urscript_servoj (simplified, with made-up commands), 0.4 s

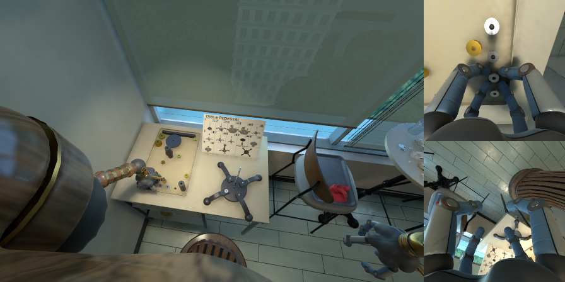R joints 107 89 -128 134 60 -65 -55, 304 -499 1284, 0 0 -100, 0 100 0, 80, tips 0 -50 179, 50 0 179, 0 50 179, -50 0 179. L joints 93 47 -132 70 49 -45 63, 374 532 883, 1 1 -100, -62 -79 -1, 34, tips 0 27 179, 27 0 179, 0 -26 179, -27 0 179. Torso joints 820. Base. Camera 99 21 2052, 52 17 -84, 31 -95 0
right: servoj([1.8631, 1.5464, -2.2387, 2.3443, 1.0505, -1.1310, -0.9618])
right: rq_move(151)
right: set_thumb([0.000, -0.050, 0.179])
right: set_index([0.050, 0.000, 0.179])
right: set_middle([0.000, 0.050, 0.179])
right: set_ring([-0.050, 0.000, 0.179])
left: servoj([1.6241, 0.8251, -2.3094, 1.2152, 0.8515, -0.7906, 1.1070])
left: rq_move(211)
left: set_thumb([0.000, 0.027, 0.179])
left: set_index([0.027, 0.000, 0.179])
left: set_middle([0.000, -0.026, 0.179])
left: set_ring([-0.027, 0.000, 0.179])
set_torso([0.820])
set_base([0.000, 0.000, 0.0000])

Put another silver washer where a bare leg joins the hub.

left: servoj([1.6244, 0.8243, -2.3098, 1.2151, 0.8500, -0.7903, 1.1081])
left: rq_move(230)
left: set_thumb([0.000, 0.019, 0.179])
left: set_index([0.020, 0.000, 0.179])
left: set_middle([0.000, -0.018, 0.179])
left: set_ring([-0.018, 0.000, 0.179])
set_base([0.000, 0.000, -0.0002])
